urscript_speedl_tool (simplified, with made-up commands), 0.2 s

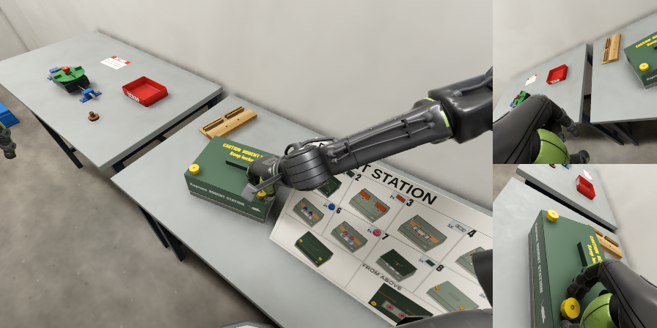R 38 503 343, 0 100 1, -49 -1 87, 35, tips 14 21 124, 24 72 125, 6 72 125, -10 40 64, -21 39 58. L -404 292 260, -1 100 0, -15 0 -99, 11, tips 15 -29 124, 15 -65 126, 6 -44 74, -10 -40 66, -21 -39 59. Base. Camera 625, 0 76 65, 100 0 0

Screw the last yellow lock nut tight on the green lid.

right: speedl(in_tool([0.000, -0.002, 0.014, 0.03, 0.00, -1.73]), a=5)
right: rq_move(160)
right: set_thumb([0.000, 0.000, 0.000])
right: set_index([0.000, 0.000, 0.000])
right: set_middle([0.000, 0.000, 0.000])
right: set_ring([0.000, 0.000, 0.007])
right: set_little([-0.002, 0.000, 0.008])
left: speedl(in_tool([0.005, 0.000, -0.002, 0.00, 0.00, 0.00]), a=5)
left: rq_move(227)
left: set_thumb([0.000, 0.000, 0.000])
left: set_index([0.000, 0.000, 0.000])
left: set_middle([0.000, 0.000, 0.000])
left: set_ring([0.000, 0.000, 0.000])
left: set_little([0.000, 0.000, 0.000])
set_base([0.000, 0.000, 0.00])
